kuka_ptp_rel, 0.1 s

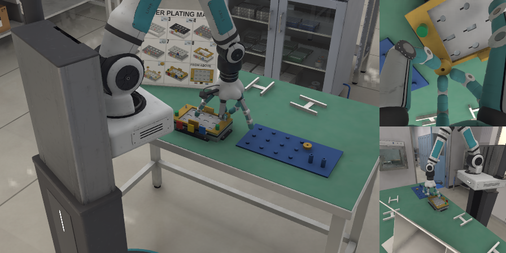R joints 2 26 130 11 23 -42, 462 1 58, 4 7 -100, 86 50 7, 22, tips 0 -18 132, 93 -31 143, 11 16 133, -11 15 133, -94 -30 143. Torso joints 715. Base. Camera -474 -977 919, 52 65 -56, 78 -63 -1

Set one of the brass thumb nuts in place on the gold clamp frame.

PTP_REL {A1 -0.05, A2 0.25, A3 -0.03, A4 0.10, A5 -0.22, A6 -0.05}
GRIP(6.9)
SET_middle({middle_x 0.8, middle_y -1.0, middle_z -1.1})
SET_little({little_x 0.9, little_y -0.1, little_z -0.1})
